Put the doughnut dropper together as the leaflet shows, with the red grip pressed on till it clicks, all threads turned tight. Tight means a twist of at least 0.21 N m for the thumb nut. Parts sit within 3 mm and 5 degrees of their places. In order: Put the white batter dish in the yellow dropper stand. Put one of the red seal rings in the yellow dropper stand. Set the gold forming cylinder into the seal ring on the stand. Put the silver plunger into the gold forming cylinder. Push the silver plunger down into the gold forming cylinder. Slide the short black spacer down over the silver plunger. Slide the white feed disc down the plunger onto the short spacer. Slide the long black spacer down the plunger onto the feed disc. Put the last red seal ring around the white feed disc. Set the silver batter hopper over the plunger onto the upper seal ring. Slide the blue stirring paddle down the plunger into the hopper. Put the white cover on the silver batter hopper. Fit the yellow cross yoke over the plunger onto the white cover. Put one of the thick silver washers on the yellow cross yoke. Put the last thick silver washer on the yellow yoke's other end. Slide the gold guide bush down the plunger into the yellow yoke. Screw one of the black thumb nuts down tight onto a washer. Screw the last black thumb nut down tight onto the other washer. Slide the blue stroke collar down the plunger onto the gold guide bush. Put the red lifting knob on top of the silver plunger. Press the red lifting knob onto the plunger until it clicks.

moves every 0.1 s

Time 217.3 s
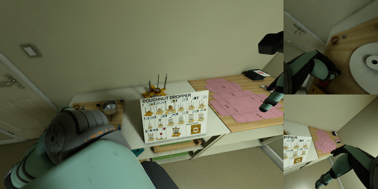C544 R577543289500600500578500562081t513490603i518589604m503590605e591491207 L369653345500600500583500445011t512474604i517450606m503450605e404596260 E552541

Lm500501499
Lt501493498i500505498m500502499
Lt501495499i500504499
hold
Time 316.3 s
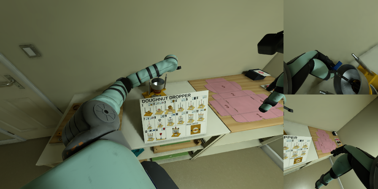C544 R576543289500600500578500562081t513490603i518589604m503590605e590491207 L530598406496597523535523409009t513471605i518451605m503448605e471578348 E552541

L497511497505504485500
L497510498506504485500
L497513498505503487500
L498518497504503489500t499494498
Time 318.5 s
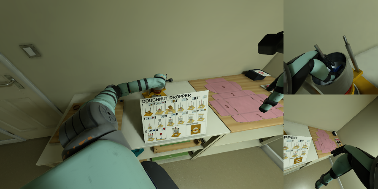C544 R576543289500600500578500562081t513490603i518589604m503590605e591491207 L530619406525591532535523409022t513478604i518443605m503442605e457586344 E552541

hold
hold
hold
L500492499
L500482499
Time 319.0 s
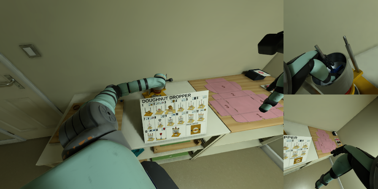C544 R576543289500600500578500562081t513490603i518589604m503590605e591491207 L530618406525591532535523409024t513479604i518443605m503442605e457586344 E552541

L500470498
L500460498
L500458498e502484507
L499461499e502484507
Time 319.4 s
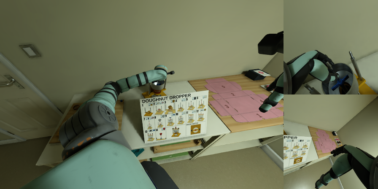C544 R576543289500600500578500562081t513490603i518589604m503590605e591491207 L530603406525591532535523409024t513479604i518443605m503442605e457581346 E552541

L499469499e503488505
L500478499
L500485499
L500490498
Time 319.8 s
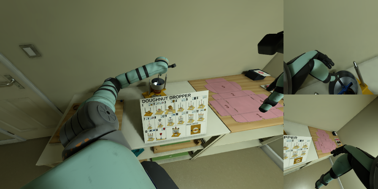C544 R576543289500600500578500562081t513490603i518589604m503590605e590491207 L530594406524592532535523409024t513479604i518443605m503442605e458577348 E552541

L500493498
hold
hold
hold
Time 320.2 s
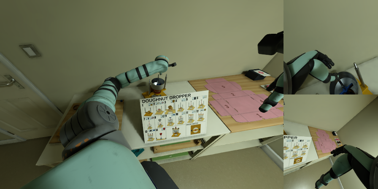C544 R576543289500600500578500562081t513490603i518589604m503590605e590491207 L530592406524591532535523409024t513479604i518443605m503442605e458576348 E552541

L488498493499498500500t500506500i500494500m500494500
L474499486497496501500t500509500i500491500m500491500
L463500482496494502500
L455502481496491502500
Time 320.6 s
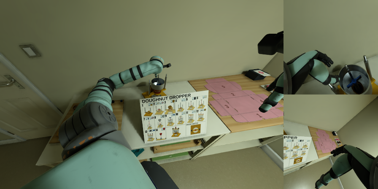C544 R576543289500600500578500562081t513490603i518589604m503590605e590491207 L517593400521593530541519411040t513487604i518434605m503434606e450576346 E552541

L451503481496490502500e464490491
L451504482496490502500
L451505482495491503500
L450505482495491503500
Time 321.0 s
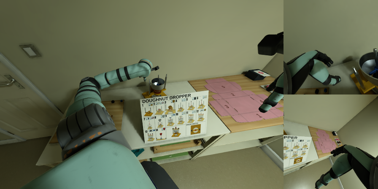C544 R577543289500600500578500562081t513490603i518589604m503590605e591491207 L496596393515595527552515416042t513488604i518434605m503433605e433571341 E552541

L450505482496490502500
L450505482496490502500e468489480
L450506482495491503500e470499477
L451508483495491503500
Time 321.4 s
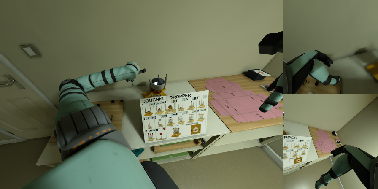C544 R577543289500600500578500562081t513490603i518589604m503590605e591491207 L474599385509597522563512423042t513488604i518434605m503433605e417567331 E552541

L451512483496490502500
L452516483496489502500
L454519483496489502500
L455522484496490501500
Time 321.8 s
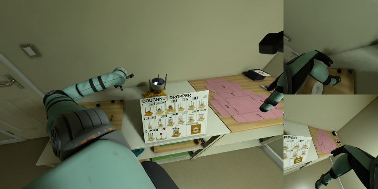C544 R577543289500600500578500562081t513490603i518589604m503590605e591491207 L454607378505598517574508433042t513488604i518434605m503433605e406571318 E552541

L455524484496490501500e483519465
L456525484497490501500
L457526484497490501500
L458526484496489500500
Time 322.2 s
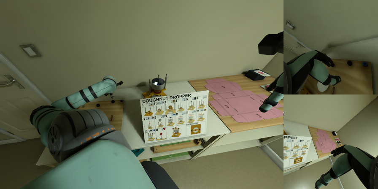C544 R577543289500600500578500562081t513490603i518589604m503590605e591491207 L434619371502599512583505445042t513488604i518434605m503433605e400579302 E552541

L458525484497490500500
L458525484497490501500
L458525484496490501500
L458526485496490500500
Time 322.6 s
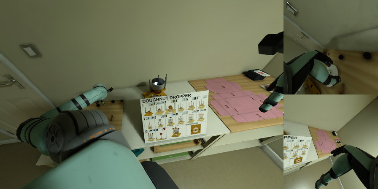C544 R577543289500600500578500562081t513490603i518589604m503590605e591491207 L416631365501600507591502458042t513488604i518434605m503433605e397582290 E552541

L458525485497490500500
L459525485497490501500
L461524486497490501500e498500489
L465521487497490500500
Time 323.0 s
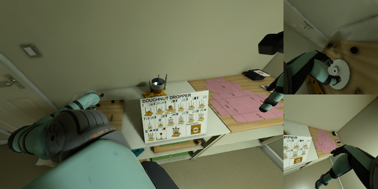C544 R577543289500600500578500562081t513490603i518589604m503590605e591491207 L398643358500600501596500472042t513488604i518434605m503433605e396583282 E552541

L474515490498493500500
L484510493499497501500
L491506495
L496503497
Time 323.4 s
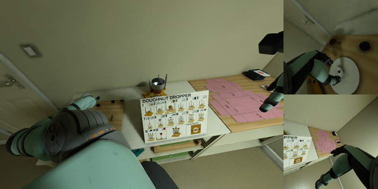C544 R577543289500600500578500562081t513490603i518589604m503590605e591491207 L391648355500600500597500477042t513488604i518434605m503433605e396584280 E552541

L499501499
L500499499
L500498499
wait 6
L501499500
hold
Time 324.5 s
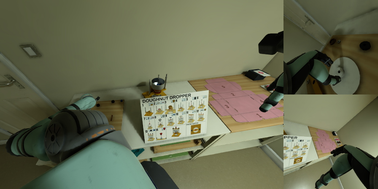C544 R577543289500600500578500562081t513490603i518589604m503590605e591491207 L391648356500600500597500477042t513488604i518434605m503433605e396584280 E552541

hold
hold
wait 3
L501506500
L501514500
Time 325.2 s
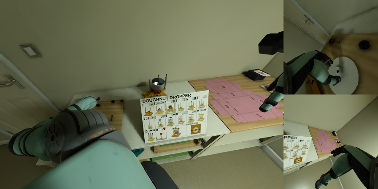C544 R577543289500600500578500562081t513490603i518589604m503590605e591491207 L391651356499600500597500477042t513488604i518434605m503433605e397585280 E552541

L501514500
L500510499
L500506499
L501504499
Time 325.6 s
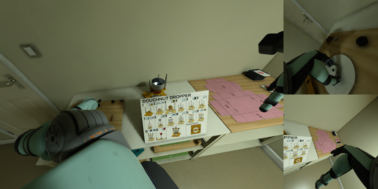C544 R577543289500600500578500562081t513490603i518589604m503590605e591491207 L391655356500600500597500477042t513488604i518434605m503433605e398587281 E552541

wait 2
L500498499
hold
Lt500497500i500502500m500503500
Lt500491500i500508500m500509500
Lt500494500i500507500m500507500
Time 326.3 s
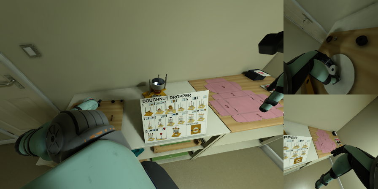C544 R577543289500600500578500562081t513490603i518589604m503590605e591491207 L391656356500600500597500477032t513483604i518438605m503438606e398588281 E552541

Lt500495500i500503500m500501500
Lt500500501i500501500m500502500
Lt500497500i500504500m500505500
Lt500496500
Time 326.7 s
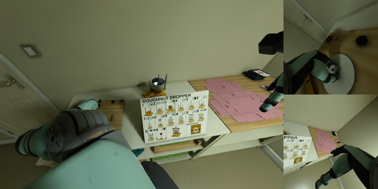C544 R577543289500600500578500562081t513490603i518589604m503590605e591491207 L391656356500600500597500477026t513481605i517442605m503443606e398588281 E552541

Lt500495499i500504500
Lt500496499i500501500m500501499
Lt500491498i500504499m500503499
Lt501486497i500507498m500504498
Lt501487497m500505498
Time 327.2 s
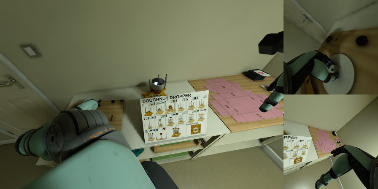C544 R577543289500600500578500562081t513490603i518589604m503590605e591491207 L391656356500600500597500477021t513477604i518444605m503444605e398588281 E552541

Lt501487497i500508498m500506498
Lt501490497i500507498
Lt500492498i499506499m501505499
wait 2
L507488497500504499500
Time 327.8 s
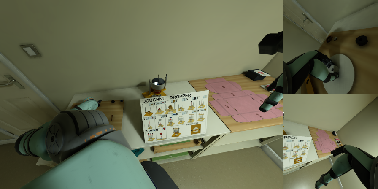C544 R577543289500600500578500562081t513490603i518589604m503590605e591491207 L391656356500600500597500477021t513478604i517444605m504444606e398588281 E552541

L515477495500509499500
L522475501500514500500t501490497
L529476509500517500500t501489497i500506498m500505498e495487506
L535477516500517500500t501487497i500507498e497489514
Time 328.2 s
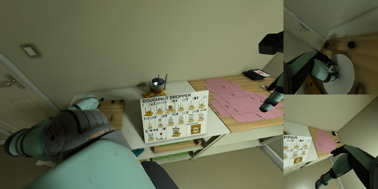C544 R577543289500600500578500562081t513490603i518589604m503590605e591491207 L400646357500600500591500458020t513477604i517444605m504444606e396582280 E552541

L539478522500518500500i500508498m500506498e499491521
L541479525500518500500
L542478525500518499500
L542477525500518499500
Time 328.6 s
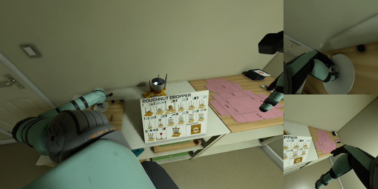C544 R577543289500600500578500562081t513490603i518589604m503590605e591491207 L418637368500600499576500435020t513477604i518445605m504445605e396579290 E552541

L541477525500519500500
L541477525500519500500t501488497i499506498m500505498e508490531
L542477525501518499500t501489497e510490531
L542478525501518499500
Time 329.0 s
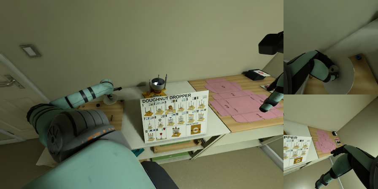C544 R577543289500600500578500562081t513490603i518589604m503590605e591491207 L436628380499600500555500416020t513477605i517445605m503445605e400576304 E552541

L542478524500518499500i500506498
L542477524500518500500t501487496i500507498
L542477524500518500500
L542476523501518499500
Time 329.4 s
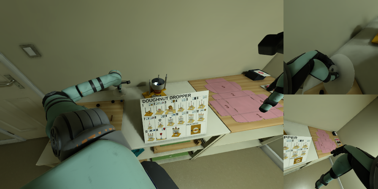C544 R577543289500600500578500562081t513490603i518589604m503590605e591491207 L455619391499600499529499404020t513477604i518445605m503445605e407572318 E552541

L543476522501519499500
L543477519500519499500
L543477517500518499500
L544477516501518499500
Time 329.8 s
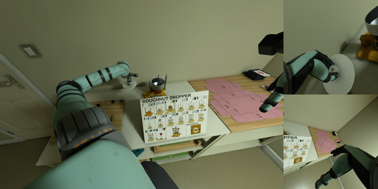C544 R577543289500600500578500562081t513490603i518589604m503590605e591491207 L477608402499600500498499400020t513477604i518445605m503445605e419565333 E552541

L544477515501519499500
L544477515500519499500
L545477515500518499500
L544478514500518499500
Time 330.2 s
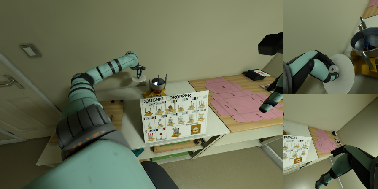C544 R577543289500600500578500562081t513490603i518589604m503590605e591491207 L494600409499600500473499404020t513477604i518445605m503445605e430564340 E552541

L542479513500518499500
L536482511501518499500
L530485508501516500500
L522488505500510500500
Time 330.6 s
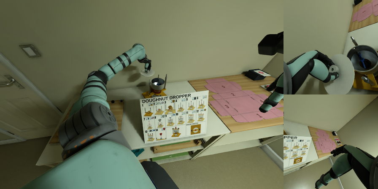C544 R577543289500600500578500562081t513490603i518589604m503590605e591491206 L509592415499600500449499414020t513477604i518445605m503445605e444566347 E552541

L516490503500505499500
L510492501t500491498i500505499m500504499
L505494499
L502495498
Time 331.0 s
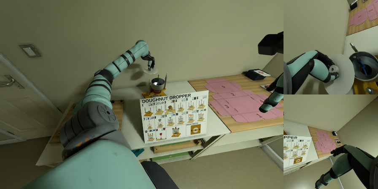C544 R577543289500600500578500562081t513490603i518589604m503590605e591491206 L514590416500600499445500416020t513477604i518444605m503444606e449566349 E552541

hold
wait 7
L499498498
hold
hold
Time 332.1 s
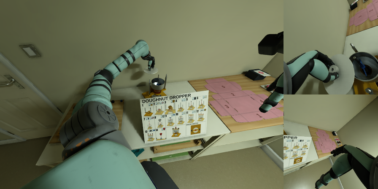C544 R577543289500600500578500562081t513490603i518589604m503590605e591491206 L515589416500600500445500416021t513478604i518444605m503444606e449566349 E552541

hold
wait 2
L509499491501500500500
L518500484
L523500481501500500500
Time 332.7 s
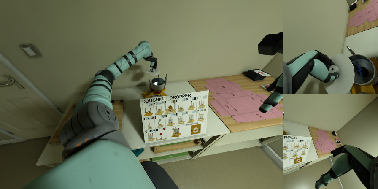C544 R577543289500600500578500562081t513490603i518589604m503590605e591491206 L520590412500600501445500416021t513478604i518444605m503444606e450566349 E552541

L524500481t501489497i499507498m501505498e513508502
L520500484501500500500t501488497m501506498
L515500488t501489497m501505498
L510498492t501488497
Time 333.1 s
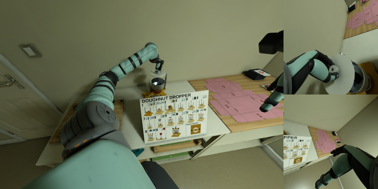C544 R576543289500600500578500562081t513490603i518589604m503590605e590491206 L528591407500600502446501416020t513478604i517445605m504444605e454568349 E552541

L505498494
L502500496
L500502498
L500502498
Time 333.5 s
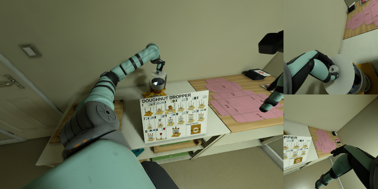C544 R576543289500600500578500562081t513490603i518589604m503590605e590491206 L529592406500600502446501416020t513478604i517445605m504444605e455569349 E552541

L500502498
L500502499
L499501499
L499500498
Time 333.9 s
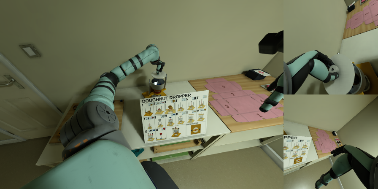C544 R576543289500600500578500562081t513490603i518589604m503590605e590491206 L529593406500600501445501416020t513478604i517445605m504444605e455570349 E552541

hold
hold
L500510499
L500522499
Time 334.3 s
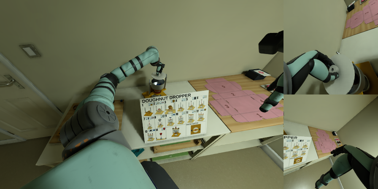C544 R576543289500600500578500562081t513490603i518589604m503590605e590491206 L529597406500600501445501416020t513477604i517445605m504444605e455571349 E552541

L500525499
L500522499501500500500
L500518498
L500513498
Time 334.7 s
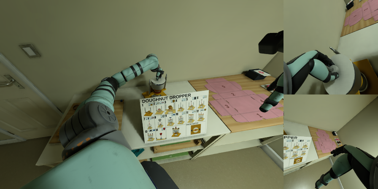C544 R576543289500600500578500562081t513490603i518589604m503590605e590491206 L529607406500600502445502416020t513478604i517445605m504444605e454576347 E552541

L499508498
L499504498
L500501498
hold
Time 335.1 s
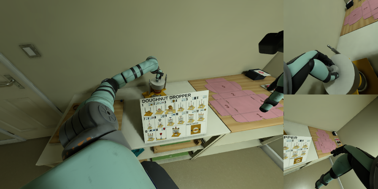C544 R576543289500600500578500562081t513490603i518589604m503590605e590491206 L529610406500600502445502416020t513477604i517445605m504444605e454577347 E552541

hold
Lt501491498i500505499m500504499
Lt500497500i500502500m500501500
Lt500501500i500499500m500499500
Lt500501500i500499500m500499500
Lt500502500i500498500m500498500
Lt500502500i500498500m500497500
Lt500505500i500494500m500494500
Lt500506500i500494500m500493500
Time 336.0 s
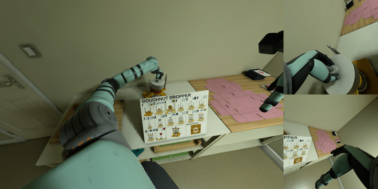C544 R576543289500600500578500562081t513490603i518589604m503590605e590491206 L529609406500600502445502416028t513481605i518441605m504440606e454577347 E552541

Li500495500
Lm500498499
hold
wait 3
L500496499
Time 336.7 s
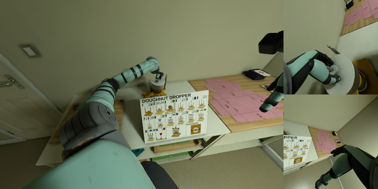C544 R576543289500600500578500562081t513490603i518589604m503590605e590491206 L529609406500600502445502416037t512486605i518436605m504436605e454577347 E552541

L500487499
L500476498
L499469498
L499467498
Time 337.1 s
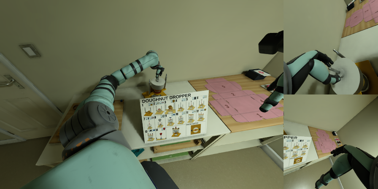C544 R576543289500600500578500562081t513490603i518589604m503590605e590491206 L529599406500600502445502416038t512486605i518436605m504436605e454573348 E552541

L500474498
L500481499
L500488499
L500492498
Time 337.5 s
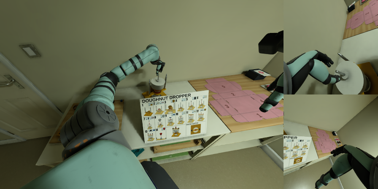C544 R576543289500600500578500562081t513490603i518589604m503590605e590491206 L529593406500600502445502416038t512486605i518436605m504436605e455570349 E552541

hold
L499497499
hold
hold
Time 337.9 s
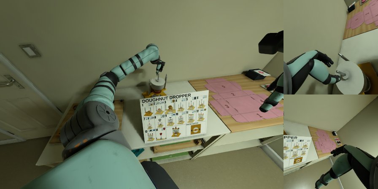C544 R576543289500600500578500562081t513490603i518589604m503590605e590491206 L529592406500600502445502416038t512486605i518436605m504436605e455569349 E552541

L487496493500499500500t500501500i500499500m500499500
L472494487500498500500
L459492483500496500500i500499500
L451491480499495500500e452483485
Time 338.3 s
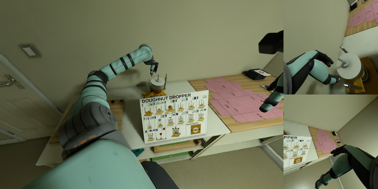C544 R576543289500600500578500562081t513490603i518589604m503590605e590491206 L515590401500600503449502414039t512487605i518435605m504435605e442565346 E552541

L449492477499493500500e451480480
L450494475499491500500e453482476
L452499474499490501500e458492474
L453504474500489501500e463508472
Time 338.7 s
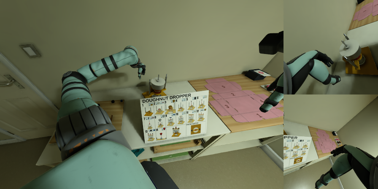C544 R577543289500600500578500562081t513490603i518589604m503590605e591491207 L494589390500600502461502408039t512487605i518435605m504435605e422559336 E552541

L453509475500490501500e467523469
L451513476499492501500
L451517477499494501500
L451519478500495501500
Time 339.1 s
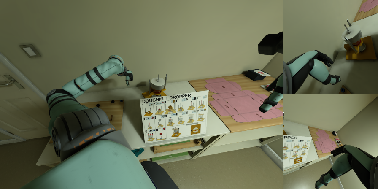C544 R577543289500600500578500562081t513490603i518589604m503590605e591491207 L474596380500600502471502404039t512487605i518435605m504435605e408571320 E552541

L452520478500495501500
L453520477499495501500
L453521477499495501500e486524450
L453521478500495500500
